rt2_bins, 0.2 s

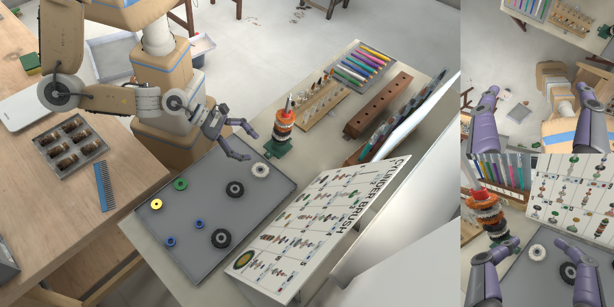R 500 -355 119, 89 5 -45, 6 -100 -1, 58, tips 0 -38 146, 0 37 146. L 421 213 479, 0 0 -100, 0 -100 0, 126, tips 0 75 146, 0 -74 147. Base. Camera 621 -822 804, -20 51 -83, 93 37 1

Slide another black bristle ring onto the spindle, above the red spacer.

0 124 99 103 128 124 123 138 128 128 128 128 128 128 128 128 128 128 128 128 0 128 128 128 128 128 128 128 128 128
